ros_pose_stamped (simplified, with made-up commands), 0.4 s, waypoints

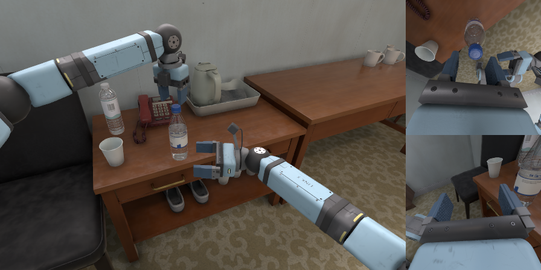R 589 225 684, -33 94 0, 94 33 0, 94. L 699 359 808, 2 0 -100, -6 -100 0, 55. Camera 149 33 1113, 75 31 -58, 38 -93 0
right_pose: {position: {x: 0.5889, y: 0.2252, z: 0.6839}, orientation: {x: -0.407, y: -0.578, z: -0.410, w: 0.577}}
right_gripper: {position: 0.0937}
left_pose: {position: {x: 0.6995, y: 0.3594, z: 0.8078}, orientation: {x: 1.000, y: -0.028, z: 0.008, w: 0.001}}
left_gripper: {position: 0.0547}

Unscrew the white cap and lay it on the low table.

right_pose: {position: {x: 0.5890, y: 0.2251, z: 0.6839}, orientation: {x: -0.407, y: -0.578, z: -0.410, w: 0.577}}
left_pose: {position: {x: 0.6816, y: 0.4672, z: 0.8929}, orientation: {x: 0.988, y: 0.092, z: 0.118, w: 0.032}}
